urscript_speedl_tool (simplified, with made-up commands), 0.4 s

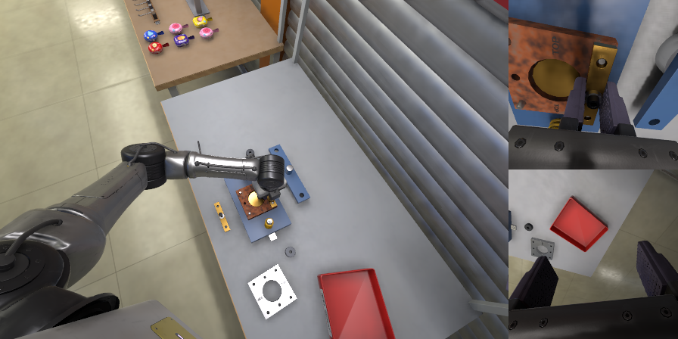R 437 372 -43, 0 100 0, 84 0 -54, 94. L 46 734 244, 0 100 0, 91 0 41, 20. Base. Head 33 66. Camera 799, 0 91 41, 100 0 0

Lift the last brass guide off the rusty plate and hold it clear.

right: speedl(in_tool([0.000, 0.000, 0.000, 0.00, 0.00, 0.00]), a=5)
right: rq_move(0)
left: speedl(in_tool([-0.001, -0.001, -0.015, 0.00, 0.00, 0.00]), a=5)
left: rq_move(228)
set_base([0.000, 0.000, 0.000])
set_head([0.00, 0.00])
